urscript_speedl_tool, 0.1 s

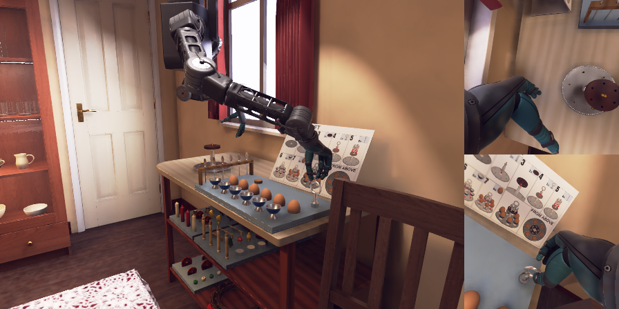R 282 304 1042, -1 100 0, 85 1 53, 26, tips 15 27 124, 24 67 125, 6 67 125, -10 40 66. L -13 233 1790, -68 71 20, -70 -70 14, 96, tips 15 12 123, 21 -106 124, 4 -106 125, -13 -107 122. Base. Camera 436, 0 21 98, 100 1 0

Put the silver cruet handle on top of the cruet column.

speedl(in_tool([-0.006, 0.009, 0.040, 0.00, 0.00, 0.00]), a=5) # right
rq_move(187) # right
set_thumb([0.000, 0.000, 0.000]) # right
set_index([0.000, 0.000, 0.000]) # right
set_middle([0.000, 0.000, 0.000]) # right
set_ring([0.000, 0.000, 0.000]) # right
speedl(in_tool([0.000, 0.000, 0.000, 0.00, 0.00, 0.00]), a=5) # left
rq_move(0) # left
set_thumb([0.000, 0.000, 0.000]) # left
set_index([0.000, 0.000, 0.000]) # left
set_middle([0.000, 0.000, 0.000]) # left
set_ring([0.000, 0.000, 0.000]) # left
set_base([0.000, 0.000, 0.00])
